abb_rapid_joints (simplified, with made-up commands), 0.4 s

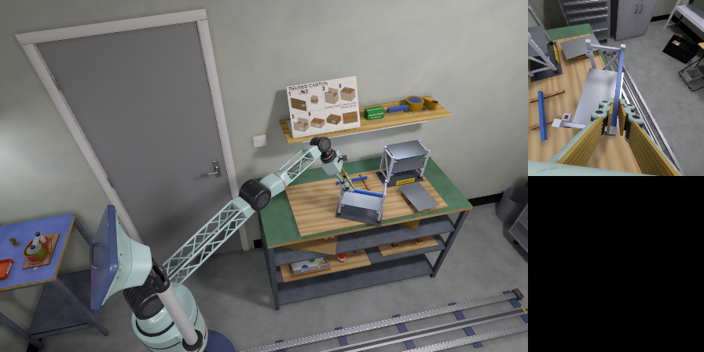R joints 2 -82 1 -29 -83 61, -1163 197 271, -25 48 -84, 89 46 0, 11. Torso joints 224. Base. Camera 71 910 1678, -47 -56 -68, -72 69 -8
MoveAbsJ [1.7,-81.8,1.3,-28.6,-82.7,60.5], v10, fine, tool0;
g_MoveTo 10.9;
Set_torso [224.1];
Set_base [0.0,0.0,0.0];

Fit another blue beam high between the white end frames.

g_MoveTo 31.2;
Set_base [-0.1,0.1,0.0];
